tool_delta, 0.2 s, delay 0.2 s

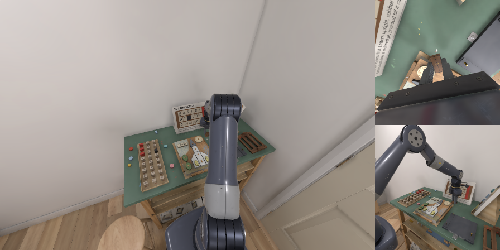R 142 628 635, 0 100 0, 94 -1 -34, 23. Base. Camera 702, 0 65 76, 100 0 0

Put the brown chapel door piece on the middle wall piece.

R476501498500500535477 B500500500
